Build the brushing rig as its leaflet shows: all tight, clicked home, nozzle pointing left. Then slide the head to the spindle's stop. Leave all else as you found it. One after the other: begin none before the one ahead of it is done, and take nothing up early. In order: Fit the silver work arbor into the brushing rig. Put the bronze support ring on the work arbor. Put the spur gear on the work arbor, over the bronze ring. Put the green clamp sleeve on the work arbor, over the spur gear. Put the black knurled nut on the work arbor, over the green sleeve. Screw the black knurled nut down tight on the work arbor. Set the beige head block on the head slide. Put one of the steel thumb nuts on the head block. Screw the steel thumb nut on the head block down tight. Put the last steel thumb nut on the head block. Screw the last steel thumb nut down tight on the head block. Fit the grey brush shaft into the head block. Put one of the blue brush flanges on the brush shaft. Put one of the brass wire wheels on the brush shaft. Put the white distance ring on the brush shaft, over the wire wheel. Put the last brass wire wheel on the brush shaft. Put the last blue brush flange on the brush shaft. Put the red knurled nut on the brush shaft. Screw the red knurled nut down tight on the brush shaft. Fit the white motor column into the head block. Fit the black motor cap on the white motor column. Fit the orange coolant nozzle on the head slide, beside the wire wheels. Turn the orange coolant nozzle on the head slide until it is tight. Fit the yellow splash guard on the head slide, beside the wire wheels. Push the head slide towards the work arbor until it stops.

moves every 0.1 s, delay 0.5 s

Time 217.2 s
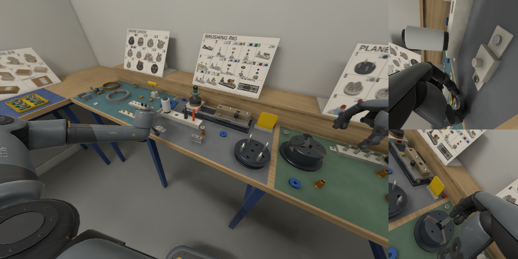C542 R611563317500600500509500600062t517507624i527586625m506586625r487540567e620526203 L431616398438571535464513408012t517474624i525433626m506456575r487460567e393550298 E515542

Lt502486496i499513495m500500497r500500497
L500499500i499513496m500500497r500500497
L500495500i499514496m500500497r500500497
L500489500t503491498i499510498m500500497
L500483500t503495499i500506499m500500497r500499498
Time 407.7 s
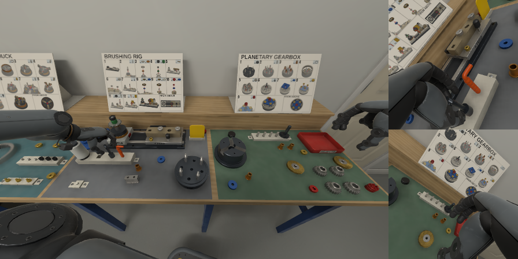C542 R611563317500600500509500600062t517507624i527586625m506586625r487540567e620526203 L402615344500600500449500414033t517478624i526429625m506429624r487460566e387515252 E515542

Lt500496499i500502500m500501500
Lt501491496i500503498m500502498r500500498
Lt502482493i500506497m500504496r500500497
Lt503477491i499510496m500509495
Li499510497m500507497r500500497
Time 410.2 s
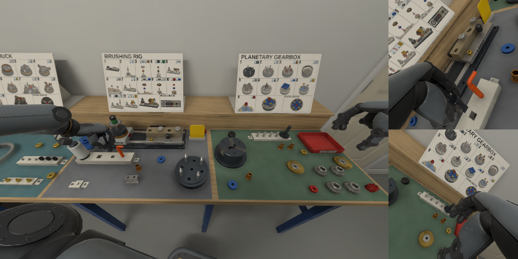C542 R611563317500600500509500600062t517507624i527586625m506586625r487540567e620526203 L404607346500600500449500414012t517467622i525436624m506439623r487458557e388514250 E515542

L534486530501497500500
L534488530501497500500
L532497529
L528507526501498500500
L518516517
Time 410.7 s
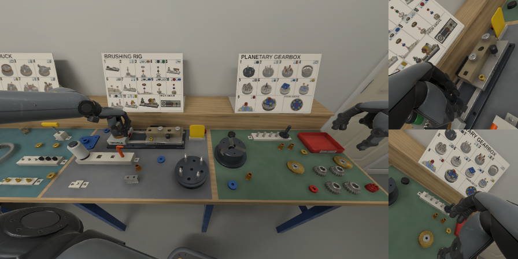C542 R611564317500600500509500600062t517507624i527586625m506586625r487540567e620526203 L421598361500600500454500411013t516467623i525436624m506439623r486457556e388514260 E515542

L508519507
L502512501
L501504499
hold
hold
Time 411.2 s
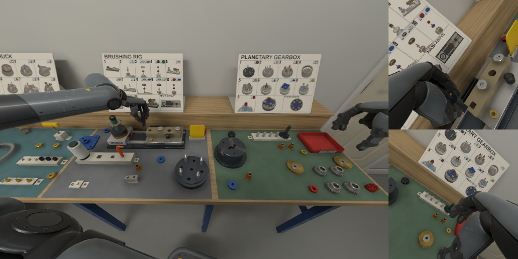C542 R611564317500600500509500600062t517507624i527586625m506586625r487540567e620526203 L438595376499600500458500409013t516467623i525437624m506439623r486457556e383535277 E515542

L500505498501504498500
L500509497501508497500
L499507498501506498500
hold
hold
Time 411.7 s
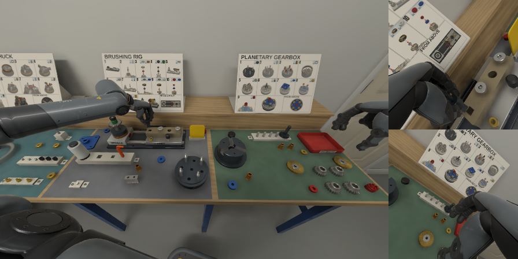C542 R611564317500600500509500600062t517507624i527586625m506586625r487540567e620526203 L440601378499600501458501409013t516467623i525437624m506439623r486457556e383541280 E515542

hold
L500502500501502500500
L500506500502504499500
L499508500
L500506500500501500500
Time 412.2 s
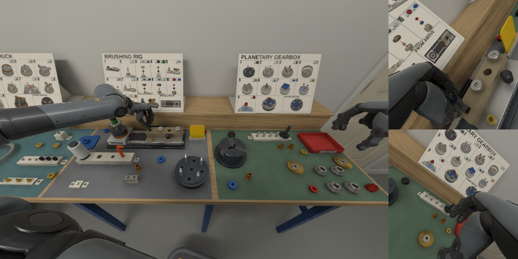C542 R611564317500600500509500600062t517507624i527586625m506586625r487540567e620526203 L440604378502600502452503413013t516467623i525437624m506439623r486457556e383540279 E515542

L500506499
L501505499t504479492m500510495
L500503500
L500501500
hold
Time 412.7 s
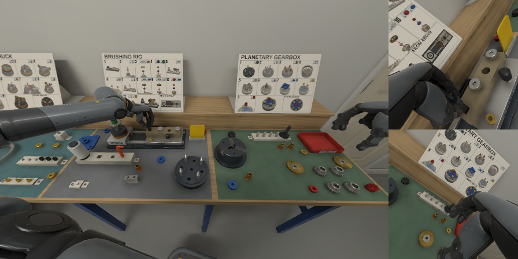C542 R611564317500600500509500600062t517507624i527586625m506586625r487540567e620526203 L440606378503600504449505414013t516467623i525437624m506439623r486457556e383541279 E515542

hold
L500505499
L500511499
L501512500
L501509500
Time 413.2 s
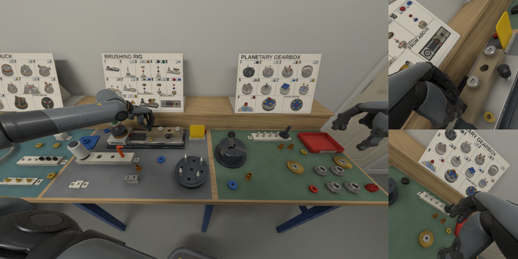C542 R611564317500600500509500600062t517507624i527586625m506586625r487540567e620526203 L440608378503600503448504414012t517467623i525437624m506439623r486457556e383542279 E515542

hold
L501502499
hold
hold
Lt502484495i499510497m500507497
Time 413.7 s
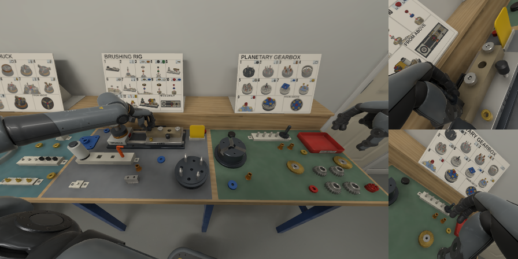C542 R611564317500600500509500600062t517507624i527586625m506586625r487540567e620526203 L440612378503600503448504414012t517467623i525437624m506439623r486457556e383544280 E515542

L501501499t501494498i500503499m500502499
L501500499t500501500i500499500m500499500
L501498499t500501500i500499500m500499500
L501487500t500502500i500498500m500498500
L500473500t500502500i500498500m500498500
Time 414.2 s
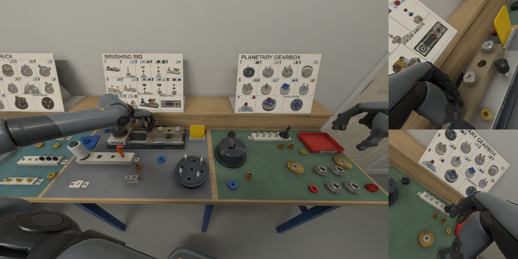C542 R611564317500600500509500600062t517507624i527586625m506586625r487540567e620526203 L440613378503600504448505414012t517467623i525437624m506440623r486457556e383545280 E515542

L500458499t500506500i501494500m500494500r500501502
L501452498t500504500i500497500m500496501r500501505
L508452494499502500500t500508500i501493500m500491501r500501505
L517460488499505499500t500511500i501490500m500489501r500501505
L529480480498508499500i501492500r500501505
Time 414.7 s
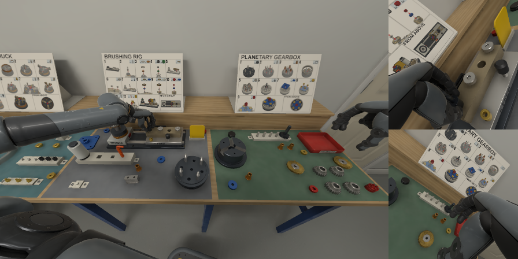C542 R611564317500600500509500600062t517507624i527586625m506586625r487540567e620526203 L440611378503600503449504414017t517470623i525435624m506437623r486457556e383543279 E515542

L538499474497510499500r500501505
L543510472497512498500i500499500m500498500
L544512475497512498500
L545512477497512498500
L547512480497512498500
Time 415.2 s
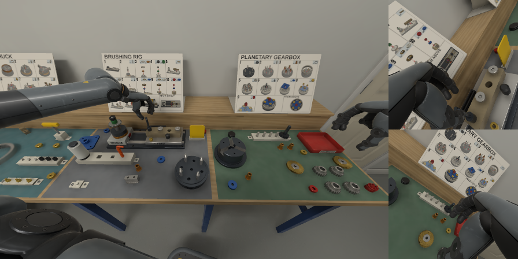C542 R611564317500600500509500600062t517507624i527586625m506586625r487540567e620526203 L444588375504600503446504416036t517479623i526426625m506427624r487458561e384533276 E515542

L548512482497513499500
L548512482497513499500e515532530
L548512481497512499500e517527528
L547511479497511499500
L546510477497511499500
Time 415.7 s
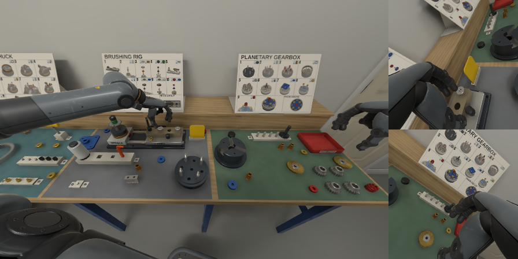C542 R611564317500600500509500600062t517507624i527586625m506586625r487540567e620526203 L467591361506600497429502429047t516485623i526422625m506422624r487459566e384541281 E515542

L545511475497511499500
L544511472497511499500
L542510469497511499500
L539510466497511500500
L536510463497510500500
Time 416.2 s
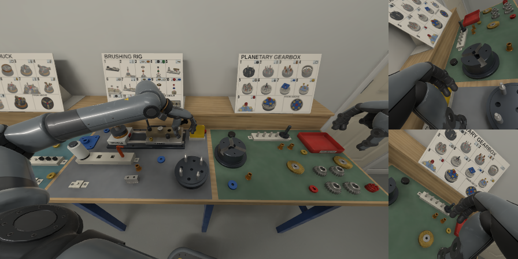C542 R611564317500600500509500600062t517507624i527586625m506586625r487540567e620526203 L493597351506599490415500447047t516485623i526422625m506422624r487459566e392557297 E515542

L534510462498510500500
L532512461497510500500
L528519463497510500500
L523527469498508499500
L515529480499505499500
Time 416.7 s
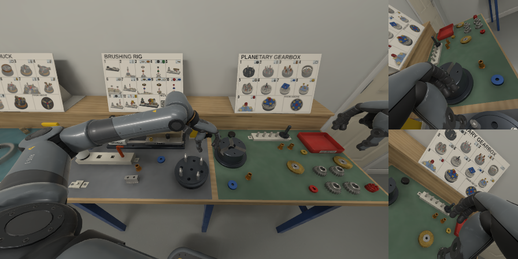C542 R611564317500600500509500600062t517507624i527586625m506586625r487540567e620526203 L516603335503598483406497466047t516485623i526422625m506422624r487459566e406568309 E515542

L506526491e504510498
L501515498
L500505500
L500500500
hold
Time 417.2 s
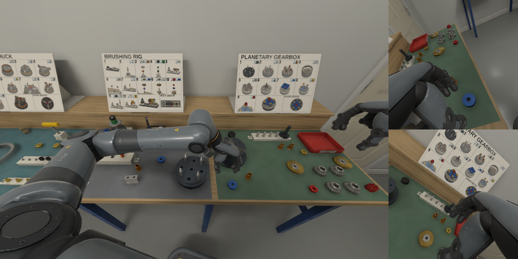C542 R611564317500600500509500600062t517507624i527586625m506586625r487540567e620526203 L531611317500598478402496482047t516485623i526422625m506422624r487459566e419577314 E515542

hold
hold
hold
L499499500
hold
hold
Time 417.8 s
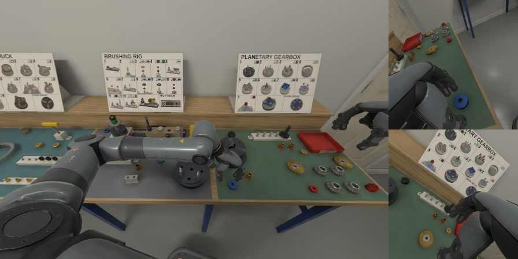C542 R611563317500600500509500600062t517507624i527586625m506586625r487540567e620526203 L534619313500597478401496485047t516485623i526422625m506422624r487459566e420580313 E515542

L500500500
hold
Lt500501501i500498501
Lt500507501i501492501m500509497
Lt500516501i501483501m500525481
Lt500523499i502478499m500532462
Lt501521497m500523458
Li501490498m500509472
Lm500501489
Lm500500496
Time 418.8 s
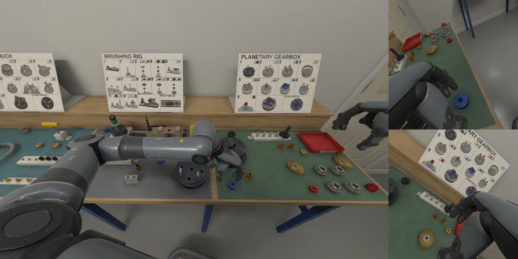C542 R611563317500600500509500600062t517507624i527586625m506586625r487540567e620526203 L534619313500597478401496485051t516489624i527416626m506427622r487459566e420580313 E515542

hold
hold
hold
hold
hold
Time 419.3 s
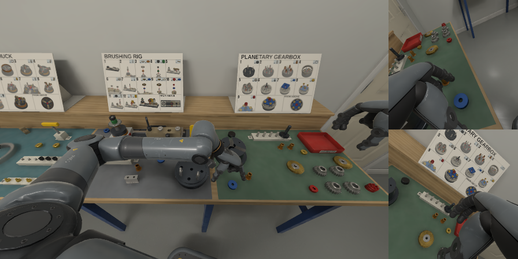C542 R611563317500600500509500600062t517507624i527586625m506586625r487540567e620526203 L534619313500597478401496485070t517512622i529395624m506456577r487459566e420580313 E515542

L501501500t500490502i500503501
L502502500t499484502i499508501
L502503500t500483497i499512501
L502503500t500486492i499510500
L502503500t500488485i499506498
L503504500t500493490i500506493
L508511500t500496493i499510486
L513519500t500500499i499510488
L513525500t500494498i500503502m500500498r500500499
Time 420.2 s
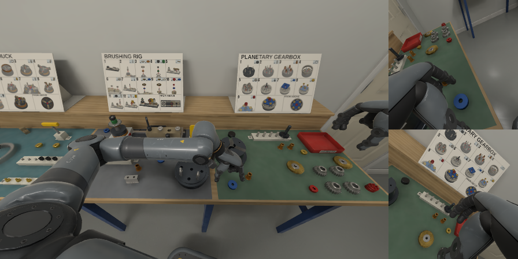C542 R611563317500600500509500600062t517507624i527586625m506586625r487540567e620526203 L534620313500597478401496485052t517498623i528404627m506456575r487459566e421580313 E515542

L510527500t500499499i500499500m500500499r500500501
L505522499t500498500i500502498r500501500
L501515499t500494500i499510493m500501498r500500498
L500511500t500501500i500500496m500500501r500500501
L500510500t500499499i500499500m500500501r500500501
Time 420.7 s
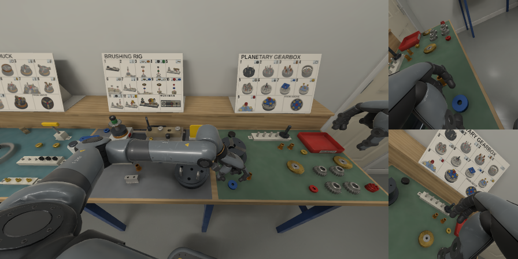C542 R611563317500600500509500600062t517507624i527586625m506586625r487540567e620526203 L537624313500597477401496485032t517486609i527419616m506456575r487459566e424583314 E515542

L500507500t500504499i500496498
Li500495499
hold
Li500495500
Lt500503501
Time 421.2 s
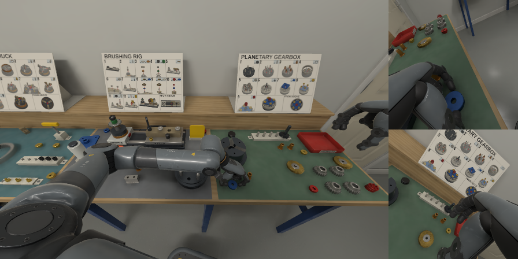C542 R611563317500600500509500600062t517507624i527586625m506586625r487540567e620526203 L541635313500597478401496485023t517481609i526426611m506456573r487460565e427588312 E515542

L499502500i500497501
L499500500t500498500i500501501
Lt500496500i500505501
hold
Lt500496500i500504501
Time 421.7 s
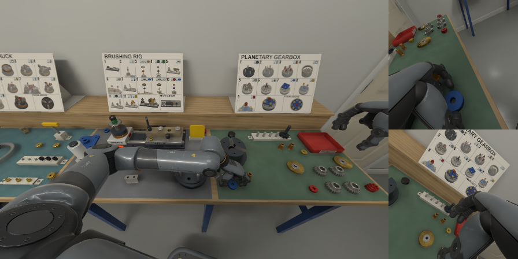C542 R611563317500600500509500600062t517507624i527586625m506586625r487540567e620526203 L541636313500598478401497485028t518483607i527423608m506456575r487460567e427588312 E515542

L499500500i500504501
Li500505500
Lt500498500i500505500
Lt500501499i500502499
Lt500496498i500505498m500500498r500500498
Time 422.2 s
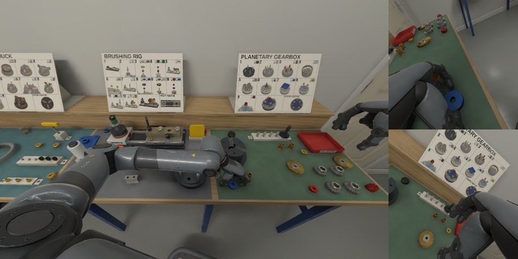C542 R611563317500600500509500600062t517507624i527586625m506586625r487540567e620526203 L541636313500597478401496485024t518481608i527425608m506456575r487460567e427588312 E515542

Lt501491497i500509496m500500497r500500497
Lt501489498i499509497
Lm500500497r500500497
L500499500t501494499i500506499m500500497r500500497
L500495500t501496499i500505499m500500497r500500497
L500490500m500500497r500500497
